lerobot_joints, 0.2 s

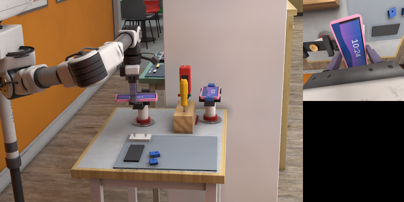R joints 39 103 -77 121 -73 94 78, 604 158 160, 0 -1 -100, 10 -99 1, 72. Torso joints 631. Base. Camera 859 -1475 665, -11 95 -30, 99 11 -3
{"j1.pos": 39.1, "j2.pos": 102.8, "j3.pos": -77.3, "j4.pos": 121.1, "j5.pos": -72.7, "j6.pos": 94.3, "j7.pos": 78.2, "grip.pos": 65, "t1.pos": 630.8, "forward.pos": 0.0, "left.pos": 0.0, "turn_left.pos": 0.0}

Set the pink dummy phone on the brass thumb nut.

{"j1.pos": 31.8, "j2.pos": 101.8, "j3.pos": -76.4, "j4.pos": 118.4, "j5.pos": -73.2, "j6.pos": 96.1, "j7.pos": 59.1, "grip.pos": 56, "t1.pos": 630.8, "forward.pos": -0.2, "left.pos": 0.1, "turn_left.pos": 0.0}
